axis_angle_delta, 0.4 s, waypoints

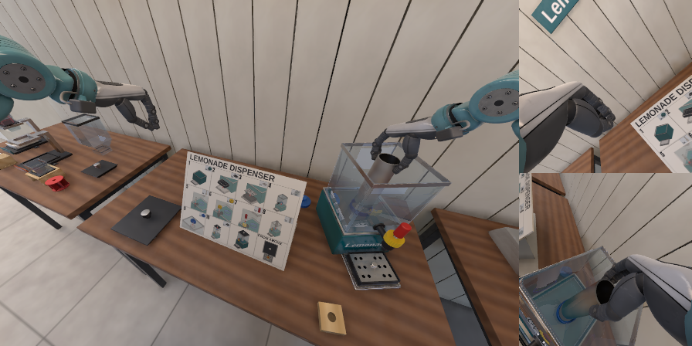R 566 -288 325, -1 0 -100, 92 40 -1, 49, tips 15 15 124, 22 78 125, 4 79 125. L 550 338 404, 30 -8 -95, -92 25 -31, 0, tips 13 -42 122, 21 -50 125, 4 -50 125. Base. Head 6 40. Camera 156 9 603, 76 9 -65, 11 -99 0

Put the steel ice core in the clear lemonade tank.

right position: -0.1 0.0 -0.5; rotation: 0.78 -0.62 0.02 0.1; gripper: 3.4; thumb: 0.2 1.7 -0.2; index: -0.1 -1.0 -0.2; middle: 0.0 -0.7 -0.2
left position: 0.0 0.0 0.0; gripper: 0.1; thumb: -0.1 -0.1 0.0; index: 0.0 0.2 0.0; middle: -0.1 0.0 0.0
base: 0.0 0.0 0.0
